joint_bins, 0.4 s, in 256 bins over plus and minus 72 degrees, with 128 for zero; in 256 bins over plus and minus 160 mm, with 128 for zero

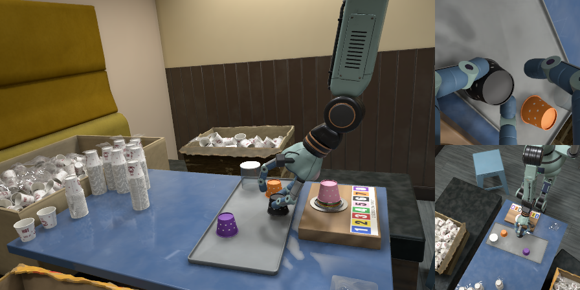R joints -16 54 108 15 -29 52, 553 153 63, 61 8 -78, 50 -81 31, 41, tips 0 -29 146, 23 14 145, -25 15 146. Torso joints 259. Camera 284 823 419, 50 -81 -29, -86 -49 -10

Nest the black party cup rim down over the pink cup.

127 108 146 136 130 124 46 128 128 128 128 128 128 128 128 128 128
